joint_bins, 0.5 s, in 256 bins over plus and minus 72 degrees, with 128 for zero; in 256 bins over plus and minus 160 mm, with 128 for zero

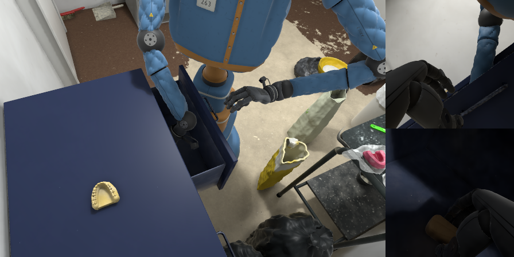R joints 47 -6 -108 41 -153 69 -52, 464 -62 717, 0 0 -100, 71 -70 0, 42, tips 17 17 124, 26 76 125, 6 75 125, -15 76 122. L joints 30 61 -105 116 -108 -55 140, 276 134 947, 58 -58 -57, -40 40 -82, 40, tips 16 -19 123, 26 -75 124, 6 -75 125, -15 -75 121. Torso joints 492. Camera 840 150 1632, -52 -14 -85, -36 93 7

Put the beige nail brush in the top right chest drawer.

130 130 128 135 128 132 129 125 128 129 128 128 128 128 128 128 128 128 127 127 128 128 128 128 128 128 128 106 128 128 128 128 128 128 128 128 128 128 128 128 128
